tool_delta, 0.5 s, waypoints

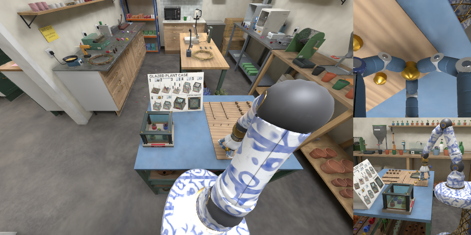R 299 658 316, 0 100 0, -94 -1 -34, 19, tips 0 -19 132, 14 8 132, -16 9 132. Base. Head 0 49. Camera 1605, 0 75 66, 100 0 0

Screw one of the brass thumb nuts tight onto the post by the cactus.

R407662426500501436485t500505496i492496495m509495494 E499500
